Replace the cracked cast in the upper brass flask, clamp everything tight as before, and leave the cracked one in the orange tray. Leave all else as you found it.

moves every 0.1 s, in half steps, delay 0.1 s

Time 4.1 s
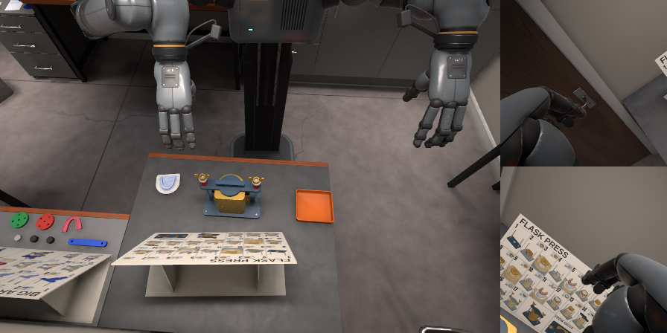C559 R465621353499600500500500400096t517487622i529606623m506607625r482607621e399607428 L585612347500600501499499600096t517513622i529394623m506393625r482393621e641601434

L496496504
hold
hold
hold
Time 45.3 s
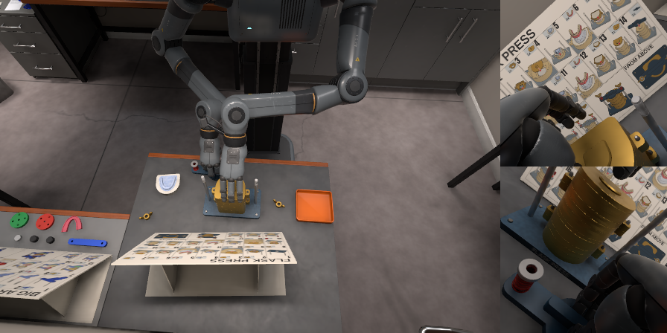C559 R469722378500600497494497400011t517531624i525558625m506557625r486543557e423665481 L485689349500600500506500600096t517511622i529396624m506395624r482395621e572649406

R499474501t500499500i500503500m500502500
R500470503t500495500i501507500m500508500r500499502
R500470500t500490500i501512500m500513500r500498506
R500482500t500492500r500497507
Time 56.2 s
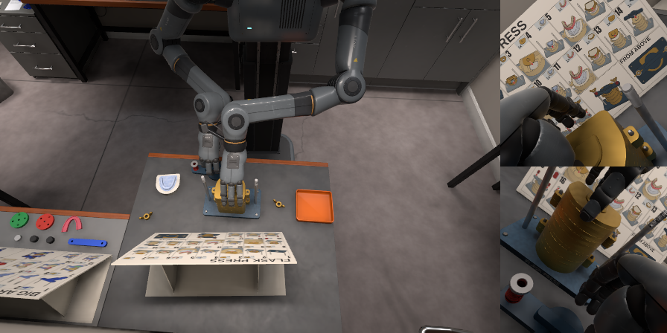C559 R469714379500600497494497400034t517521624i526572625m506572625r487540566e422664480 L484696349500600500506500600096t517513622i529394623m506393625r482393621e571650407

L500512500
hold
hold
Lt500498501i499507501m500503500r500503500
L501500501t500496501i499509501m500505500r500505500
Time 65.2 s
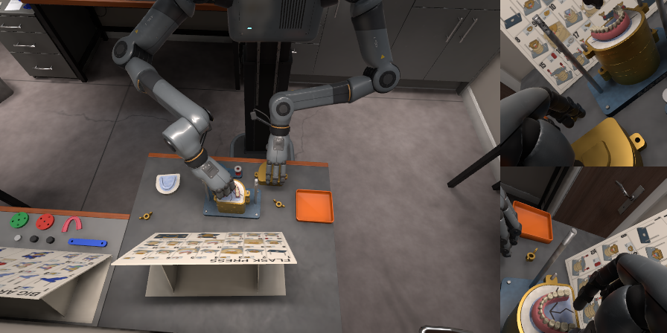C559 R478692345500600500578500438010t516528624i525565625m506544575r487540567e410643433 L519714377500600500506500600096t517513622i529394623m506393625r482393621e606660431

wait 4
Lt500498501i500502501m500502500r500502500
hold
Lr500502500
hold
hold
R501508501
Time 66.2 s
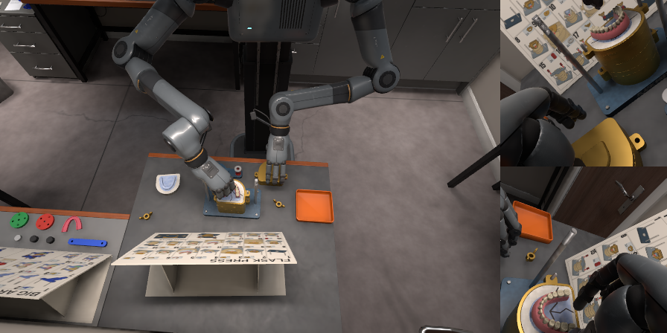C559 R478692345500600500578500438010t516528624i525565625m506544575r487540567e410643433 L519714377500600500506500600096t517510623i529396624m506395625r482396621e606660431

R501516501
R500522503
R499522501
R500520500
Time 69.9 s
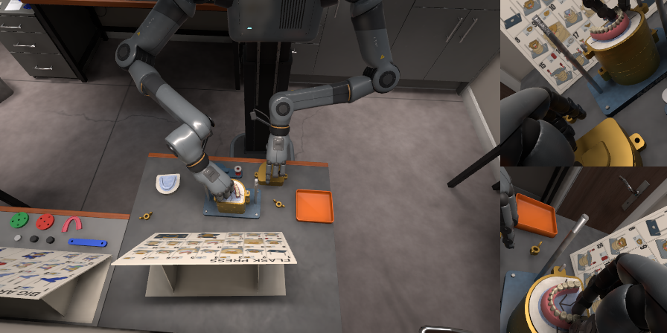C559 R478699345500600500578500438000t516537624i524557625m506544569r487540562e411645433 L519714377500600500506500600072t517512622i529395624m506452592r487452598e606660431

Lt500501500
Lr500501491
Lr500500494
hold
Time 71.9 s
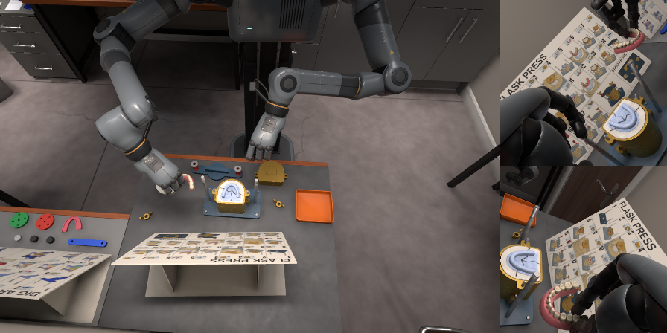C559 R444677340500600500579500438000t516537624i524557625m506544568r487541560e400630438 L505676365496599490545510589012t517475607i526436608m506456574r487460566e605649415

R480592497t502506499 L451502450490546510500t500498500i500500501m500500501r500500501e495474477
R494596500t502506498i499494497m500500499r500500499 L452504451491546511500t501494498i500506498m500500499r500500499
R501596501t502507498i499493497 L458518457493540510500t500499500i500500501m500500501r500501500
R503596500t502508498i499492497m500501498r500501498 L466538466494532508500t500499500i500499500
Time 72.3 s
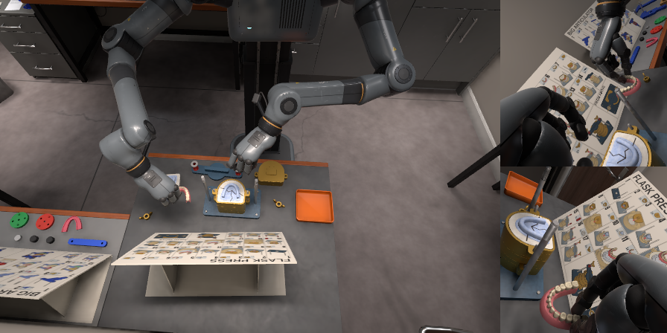C559 R440696339500600500579500438000t516537624i524557625m506544568r487541560e403637438 L494677354487598487571519568007t518471607i525439608m506456574r487459566e603642409

R503592500m500500498r500501498 L478556474496522507500
R501584501m500500497r500501498 L487564484497514506500
R501570501t502508497i499491497m500500497r500501498 L493568493497508503500
R501554501m500501498 L497564497
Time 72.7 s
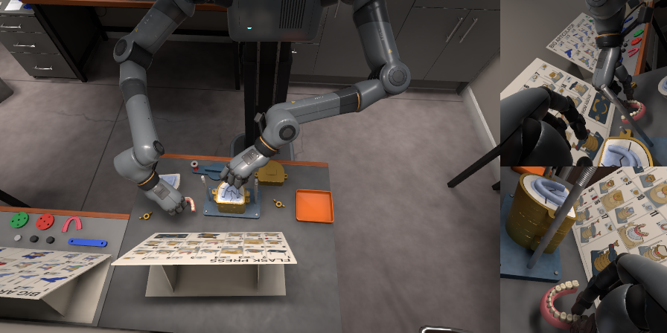C559 R440718339500600500579500438000t516538624i524557625m506544565r486543558e410646436 L489690349481597486580523555008t518471607i525436609m506456575r487460567e599644408

R500538500 L500554500
R500526500t502505499i500494498 L501542501
R503516500t502504499i500496498m500500502r500499501 L501524501
Rm500499503r500499502 L501510501
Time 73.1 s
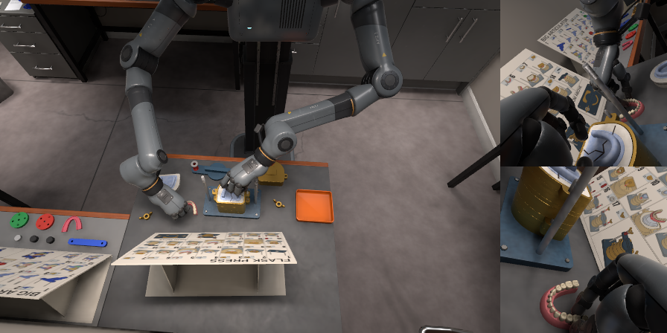C559 R440724339500600500579500438000t516537624i524557625m506545564r486543557e412648435 L489699349481597486580524555008t518471607i526436609m506456575r487460567e597648410

Ri500496499m500499504r500499503
R499502501t502506499r500499502
Rt502506498i500494498m500500501
Rt501503499i500497499
Rt500499500i500500499m500500499r500501499
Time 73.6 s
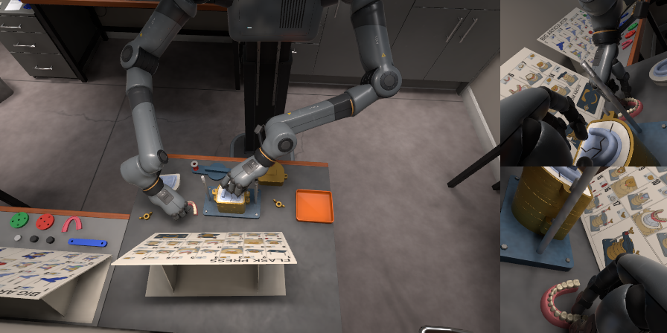C559 R440724339500600500579500438000t516537623i524557625m506544568r487541560e413648435 L489700349481597486580524555008t518471607i526436609m506456575r487460567e597648411

R499500501i500501500
R500498500t500498500i500502500
R500492500t500497500i500502500
R500482500t500497500i500503500
R500474500t500492500i500506500m500500503r500499503
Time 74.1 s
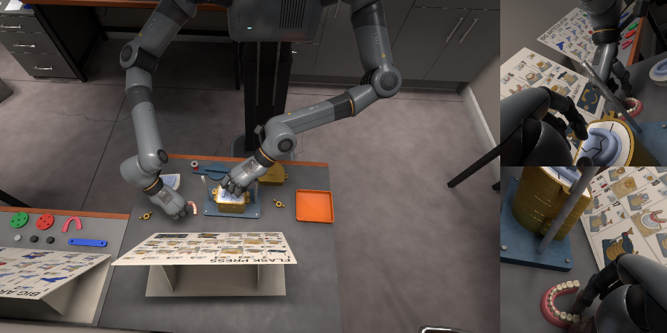C559 R440723339500600500579500438001t516534624i525560625m506544567r487542559e412648435 L489700349481597486580524555008t518471607i526436609m506456575r487460567e597648411

R500470500m500500505r500499504e484484501
R500476500m500500506r500498506
R499488499m500500505
R500496500r500499503
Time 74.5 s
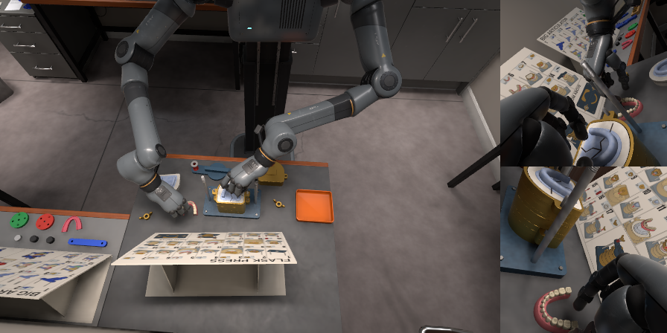C559 R440718339500600500579500438011t516527624i525565625m506544572r487541564e410646436 L489700349481597486580524555008t518471607i526436609m506456575r487460567e597648411

Rt501500500r500500502
Rm500500501
L500502500
L501506501
L501508501503500500500
L503510500
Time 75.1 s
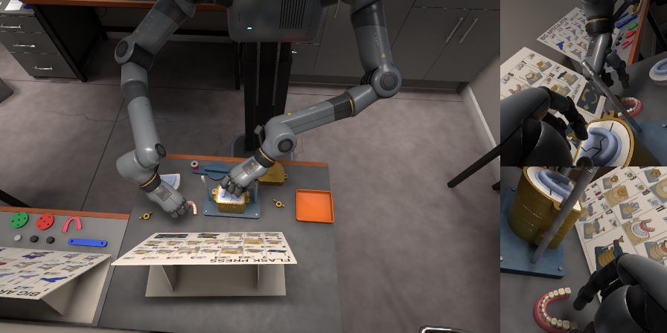C559 R440717339500600500579500438011t517527624i525565625m506544575r487540567e409645436 L489700349481597486580524555008t518471607i526436609m506456575r487460567e597649411

L503510500
L503510503
L503508503
L501510501
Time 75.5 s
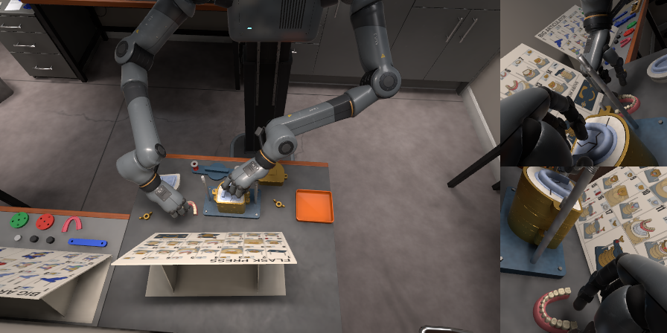C559 R440718339500600500579500438011t517527624i525565625m506544575r487540567e409645436 L490702350481597487580523556008t518471607i526436609m506456575r487460567e597649411

L500510500
L500510500
L500510500
L500510503
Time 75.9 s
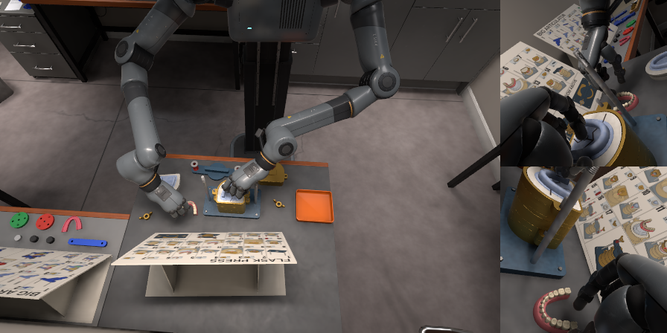C559 R440718339500600500579500438011t517527624i525565625m506544575r487540567e409645436 L490704350481597487580523556008t518471607i526436609m506456575r487460567e597650412

L501510501
L500500500
Lt500501501
hold
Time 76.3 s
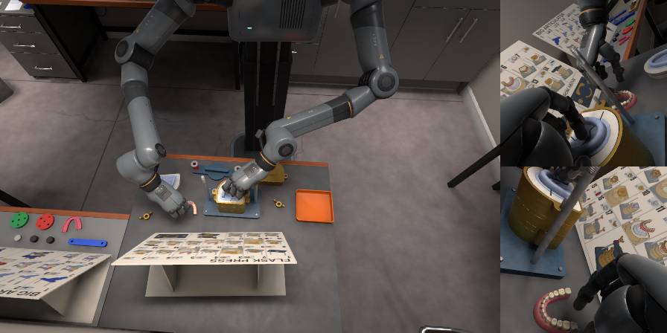C559 R440717339500600500579500438011t517527624i525565625m506544575r487540567e409645436 L490705350481597487580523555008t517471607i526436609m506456575r487460567e596650412

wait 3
L500502500
L500504500
hold
hold
L500504500t500496501i500504501
hold
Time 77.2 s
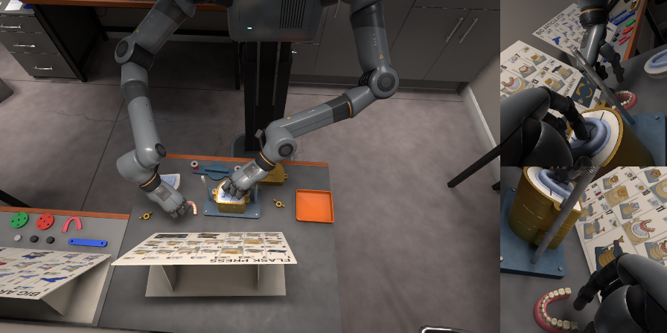C559 R440717339500600500579500438011t517527624i525565625m506544575r487540567e409645436 L490705350481597487580523556008t517471607i525436609m506456575r487460567e596650412

Li500505500
Lt500498500i500506499
Lt500498500i500506499
Li500501500
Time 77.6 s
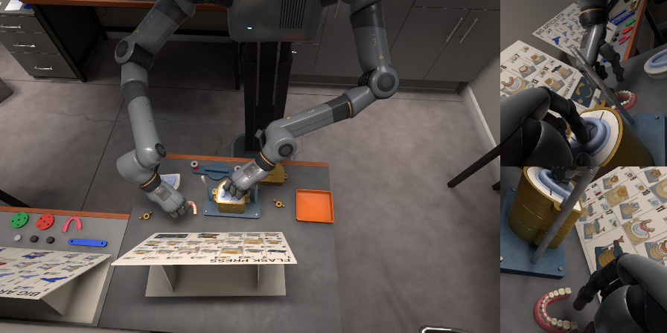C559 R440717339500600500579500438011t517527624i525565625m506544575r487540567e409645436 L490705350481597487580523555001t518467607i525442609m506456575r487460567e596650412

Lt500497500i500499500
Lt500497500
Lt500496500
Lt500496500
hold
Lt500502500
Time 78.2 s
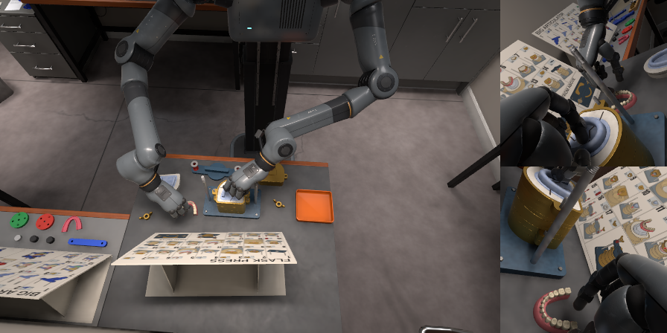C559 R440717339500600500579500438011t517527624i525565625m506544575r487540567e409645436 L490706350481597487580523556000t518462607i525441609m506456575r487460567e596650412

Lt501496498i500506497m500500498r500500499
Lt501493496i499509495m500500497r500500497
hold
Lt501492496i499509495m500500497r500500497
Lt501491496m500500497r500500497
Lt501491495i499510494m500500497r500500497
Lt501490495i499511494m500500497
Lt502489494m500500497r500499498
hold
Lt502488493i499513492m500500498r500499498
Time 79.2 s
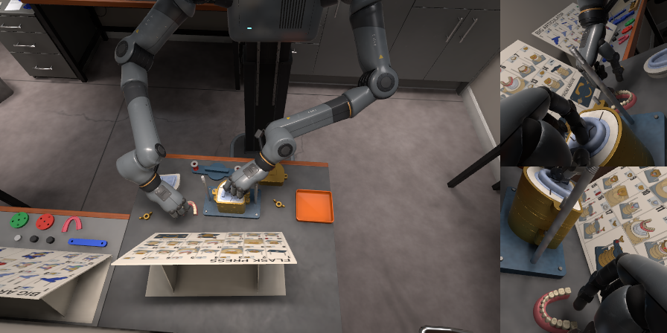C559 R440717339500600500579500438011t517527624i525565625m506544575r487540567e409645436 L490706350481597487580523555000t517462607i525442609m506456568r487460560e596650412

hold
Lt502487493i499514492m500499498r500499498
Lt503486492i499514491
hold
Lt503485491i499515490m500500499r500499499
Rt500499501i500502501m500500501
Rt499491501i501512502m500501511
Rt499477502i502527502m500510531
Rt500469499i503532499m500538546
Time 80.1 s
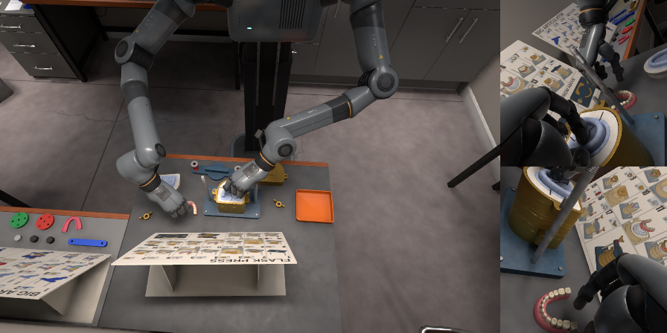C559 R440717339500600500579500438014t517525624i525568626m506543577r487540567e409645436 L490705350481597487580523555000t517462607i525443609m506455564r486457557e596650412

Rt501469497i503529496m500560537
Rt501479496m500554519
Rm500527503
Rm500511499
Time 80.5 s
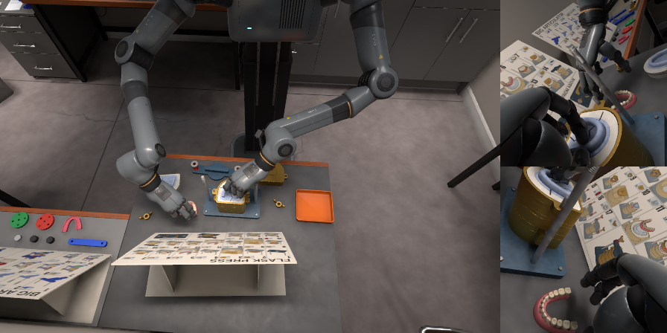C559 R440717339500600500579500438092t517491623i529604624m506596625r487540567e409645436 L490705350481597487580523555000t517462607i525443609m506456564r486457557e596650412

hold
hold
hold
hold
R500494503500492500500t500505501i500495501m500497500 L501492499
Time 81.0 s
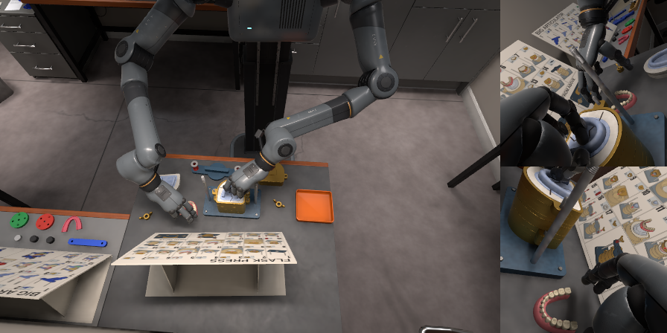C559 R440717339500600500579500438096t517487622i529606623m506607624r487540567e409645436 L490705350481597487580523555000t517462607i525443609m506456564r486457557e596650412

R499484507500480500500m500495500 L501484499
R494470511500466500500t500504501 L500476500
R491460517500454500500 L501474501
R490454521501446499500 L500476500
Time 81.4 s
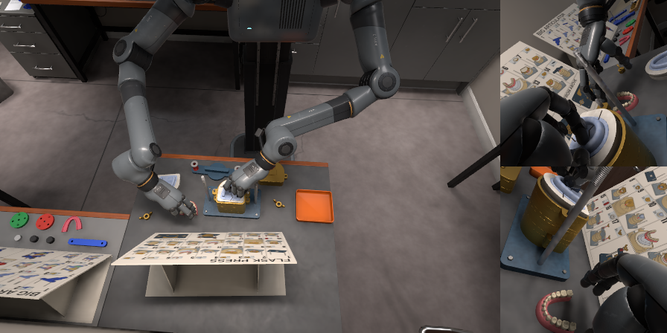C559 R439714340500600500587500450094t517492623i529601624m506603624r487540567e409644435 L490703350481597487580523556000t517461607i525443609m506456564r486457557e597650412

R486450522501440499500 L500476500
R484448524500438500500 L499468501
R486448522500440500500 L499456501
R487450524503440500500 L499436501
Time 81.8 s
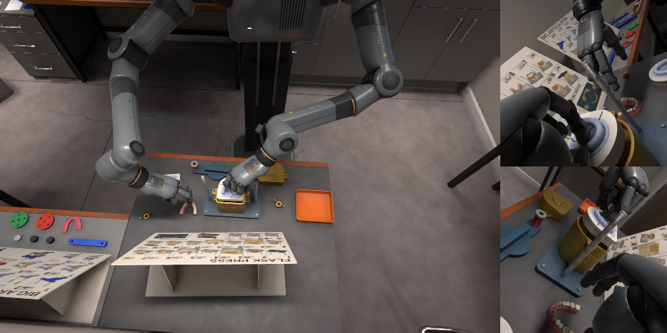C559 R436704345500600499600500491093t517492623i529601624m506602624r487540567e408639430 L490698350481597487580523556000t517461607i525443609m506456564r486457557e598648411

R487452524503438500500 L501420501
R487462524503438500500 L501408501
R487476524501440501500 L506406503
R487492524500440500500 L523412500e530452485
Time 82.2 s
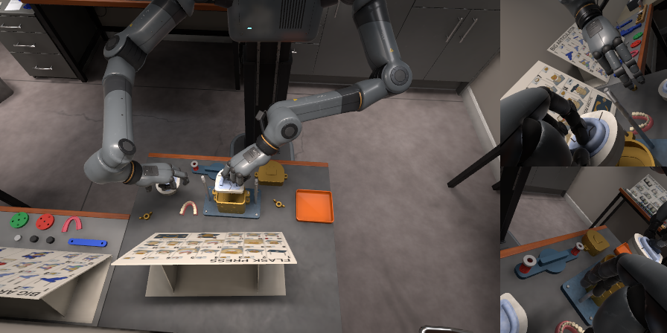C559 R433693351500600499591500541093t517492623i529601624m506602624r487540567e410633423 L490679350481597487580523556000t517461607i525443609m506456564r486457557e602639406

R487506524500438500500 L544424499e545450495
R487520524501438501500e512486478 L569448497e559458512
R488530522501440501500e507480479 L586472497e569464528
R488534522501440501500e506480483 L596490495
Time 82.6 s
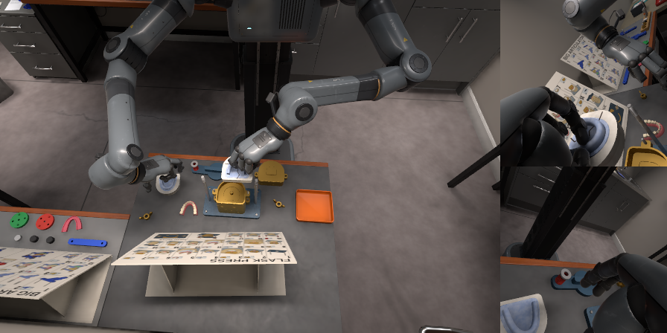C559 R430695355500600499568500574093t517492623i529601624m506602624r487540567e411632420 L499666349481597487580523556000t517461607i525443609m506456564r486457557e610632406

R487534524501440501500e504488487 L596500495
R486534525500440500500e500486492 L593510495
R486536525500442500500e499492496 L591520495500502500500
R487534521500444500500e500502503 L588536495
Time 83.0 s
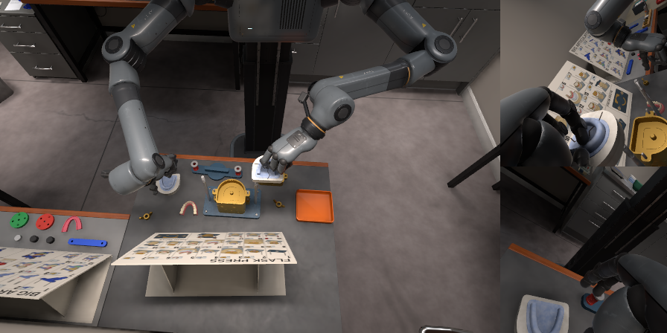C559 R428703360500600500528500596093t517492623i529601624m506602624r487540567e412629417 L520666348481597487580523556000t517461607i525443609m506456564r486457557e625625416

R490534518500450500500e500508506 L583556497
R494534514500468500500 L576572495
R497532508500484500500 L568582495
R499520501 L565584495
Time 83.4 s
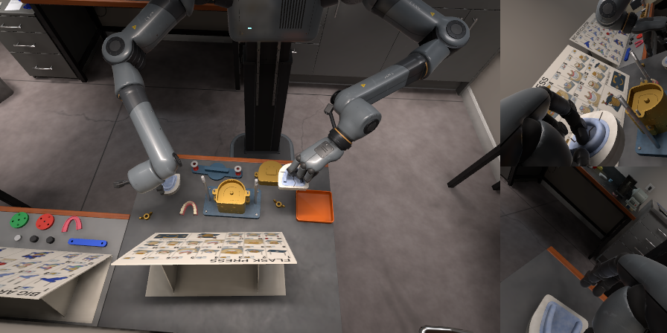C559 R425710364500600500493500600093t517492623i529601624m506602624r487540567e412630418 L538677348480597487580524555000t517461607i525443609m506456564r486457557e633622425

L564586497
L564586497
L562584498
L551576498
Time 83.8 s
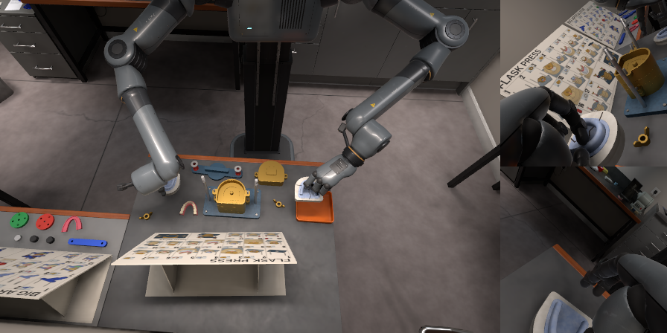C559 R425713364500600500491500600093t517492623i529601624m506602624r487540567e413631417 L552696347480597487580523555000t517461607i525443609m506456564r486457557e635623429

L535568499e493510493
R499500501 L520552500500502500500
L510534499
hold
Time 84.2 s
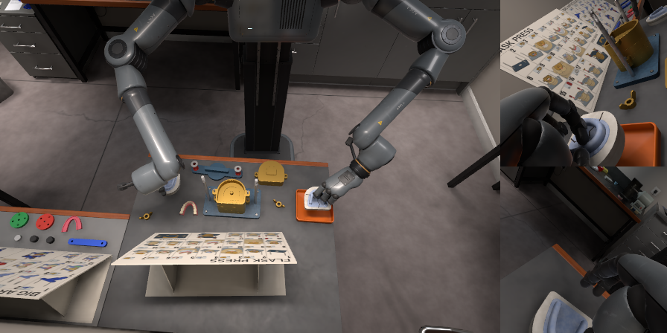C559 R425713364500600500491500600093t517492623i529601624m506602624r487540567e413631418 L560711346480597487580524555000t517461607i525443610m506456564r486457557e634626428

L500502500
L500498500
hold
L500500500
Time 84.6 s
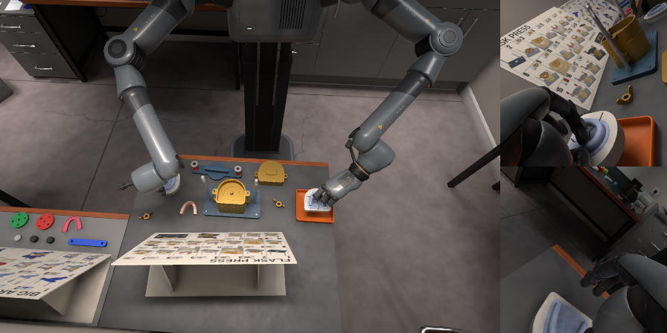C559 R425713364500600500491500600093t517492623i529601624m506602624r487540567e413631418 L561713346480597487580523555000t517461607i525443610m506456564r486457557e633627428

L501508501496500501500
L504518504494502503500
L503532506494502503500
L501540504496502504500
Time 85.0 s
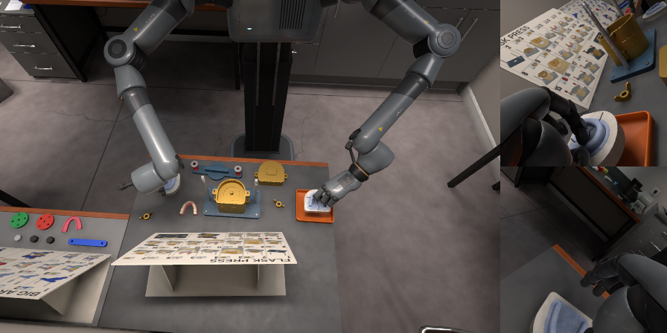C559 R425713364500600500491500600093t517492623i529601624m506602624r487540567e413631418 L561716346479597485581526553000t517461607i525443610m506456564r486457557e633629429

L501534501
L500522500t504486493i499516489m500499499r500500499
L499514499
L500512500
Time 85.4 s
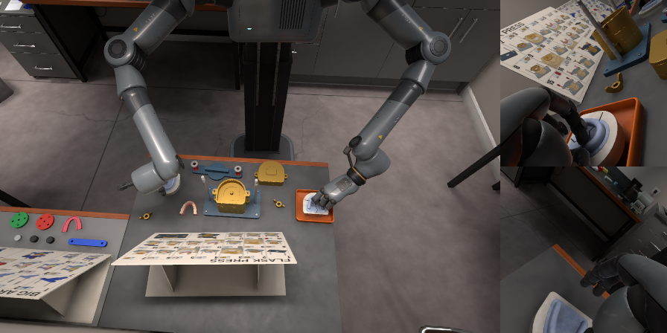C559 R425713364500600500491500600093t517492623i529601624m506602624r487540567e413631418 L561723347478596484580528553000t517461607i525443610m506455564r486457557e630635430

hold
hold
hold
hold
Lt502489494i499512492
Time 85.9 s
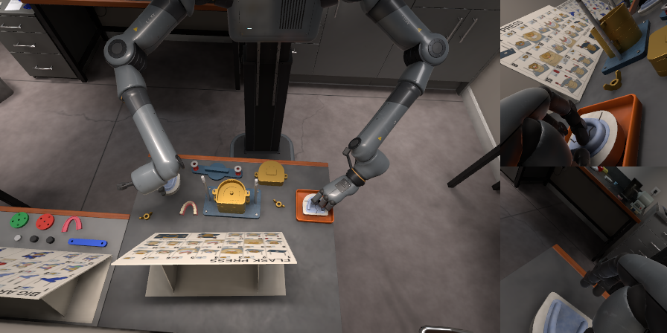C559 R425713364500600500491500600093t517492623i529601624m506602624r487540567e413631418 L561724347478596484580527553000t517461607i525443610m506455564r486457556e630636430

Lt501496498i500504497
L500498500t500501500i500499500
L500494500t500502500
L499486501t500503500i500498500
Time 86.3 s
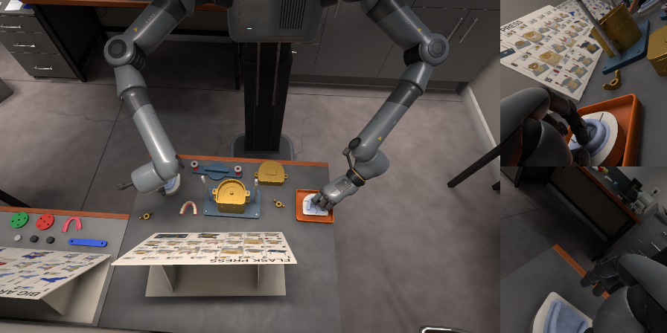C559 R425713364500600500491500600093t517492623i529601624m506602624r487540567e413631418 L561724347478596484580528553000t517462607i525442610m506455564r486457556e630636430

L500478503t500505500i500496500m500501502r500501502
L500462500t500510501i501491500m500501505r500501505
L500448500t500509501i501493499m500500506r500503506e517456495
L500454500m500500506r500502506e514460495
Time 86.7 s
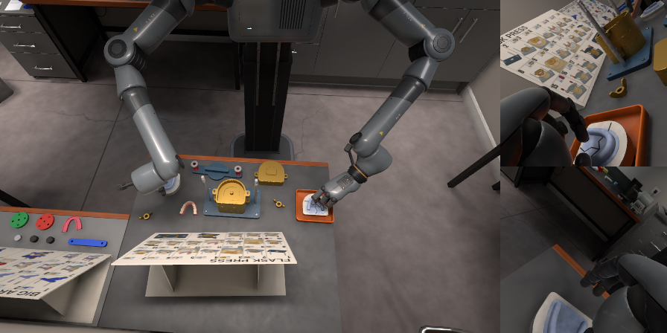C559 R425713364500600500491500600093t517492623i529601624m506602624r487540567e413631418 L561718347478596483580528553006t517469608i525436610m506456567r487458559e632633430

L500466500t500503500m500500506r500501505e510474499
L499484501t500501499r500500504e504490501
L500494500m500501503
hold
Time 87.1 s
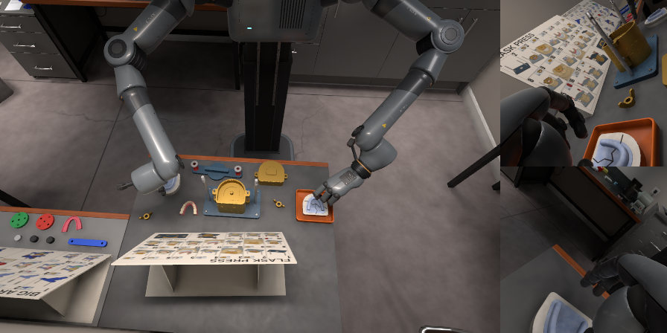C559 R425713364500600500491500600093t517492623i529601624m506602624r487540567e413631418 L561712347478596483580528553012t517473608i526434609m506456573r487460566e634626429

Lm500500501r500500501
L500500500m500500501
R500510500
R499522499499502501500
R499532499
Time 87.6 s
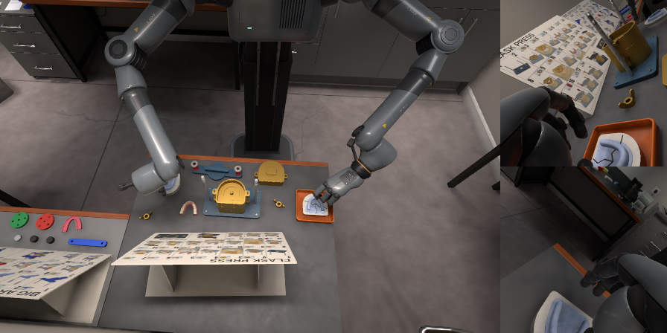C559 R425714364500600500491500600093t517492623i529601624m506602624r487540567e413631417 L561712347478596483580528553012t517473607i526434609m506456575r487460567e634627430

R500536500
R501534501
R500526500
R500514500
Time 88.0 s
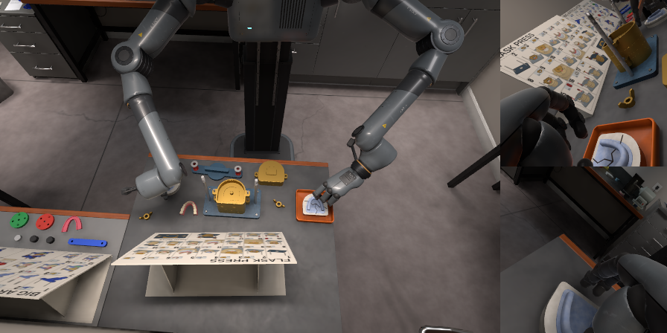C559 R425722364500600500492500600093t517492623i529601624m506602624r487540567e416635416 L561712347478596484580528553012t517473607i526434609m506456575r487460567e634627430

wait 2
R499500501t500505500i500496500m500497500
Rt500507500i499494500m500494500
R500500500t500507500i499494500
Rt499506500i499494500m500494500
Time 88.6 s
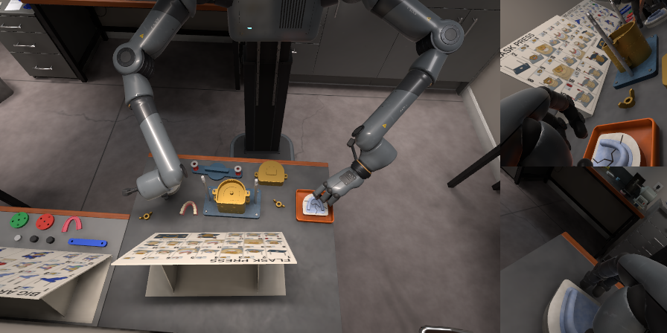C559 R425723364500600500492500600086t517496623i528597624m506599624r487540567e417635416 L561712347478596484580528553012t517473607i526434609m506456575r487460567e634627430

Rt499507500i499494500m500495500
Rt500507500i499494500m500495500
Rt500502500i500499500m500495500
Rt500505501i500497501m500498501
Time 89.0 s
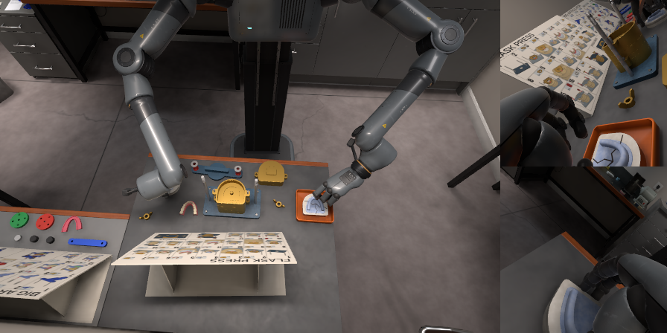C559 R425723364500600500492500600075t517501623i528592624m506593624r487540567e417636416 L561712347478596484580528553012t517473607i526434609m506456575r487460567e634627430

Rt501511501i500495501m500497500r500500498
Rt501516501i499492501m500495500r500500497
Rt501517500i499491500m500493499
Rr500500497
Rr500500497
Rm500494500
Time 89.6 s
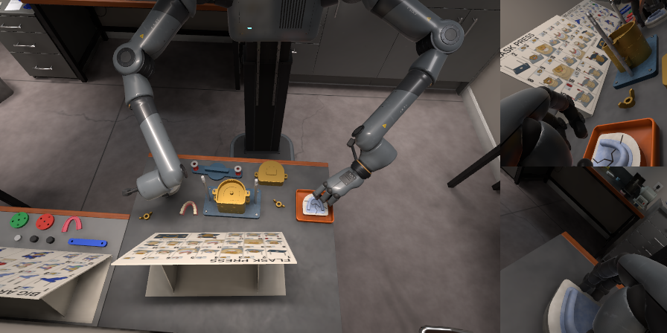C559 R425723364500600500492500600074t517502623i528592624m506593624r487540564e417635416 L561712347478596484580528553012t517473607i526434609m506456575r487460567e634627430

Rr500500497
hold
Lt500503504i500496506m500500504r500500501
Rr500501497 Lt499513512i501484514m500497520r500501513
Lt500524516i502469515m500476541r500489538
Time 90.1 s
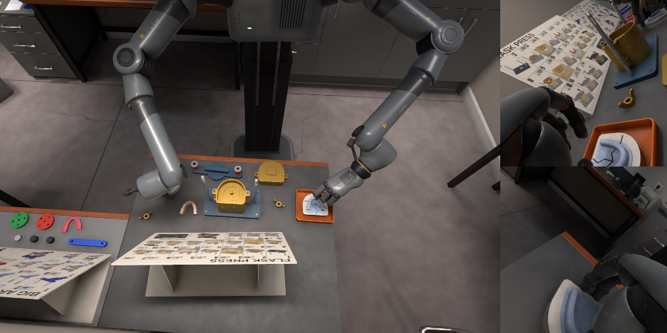C559 R425723364500600500492500600074t517502623i528592624m506593624r487540560e417635416 L561712347478596484580528553013t517474608i526433610m506456576r487460567e634627430

Lt500535511i503469509m500445544r497454553
Lt501528503i502477500m500447529r495436541
Rr500501499 Lm500462509r495444517
Lm500482500
